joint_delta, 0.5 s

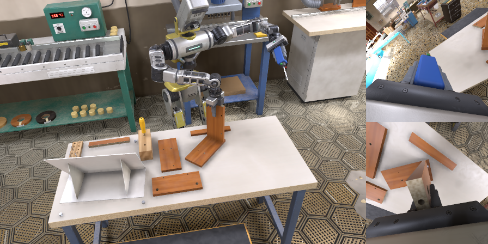R joints 97 25 -101 80 98 -82 30, 512 -109 205, 1 1 -100, -40 92 1, 16. L joints 150 90 -135 115 -84 38 -46, 502 337 404, 82 -39 -41, -56 -51 -65, 42. Torso joints 462. Base. Camera 1621 -845 1194, -71 34 -62, 48 88 -7

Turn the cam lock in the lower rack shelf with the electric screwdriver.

R503498489504499507502484 L502502502501500502501490 B500500500
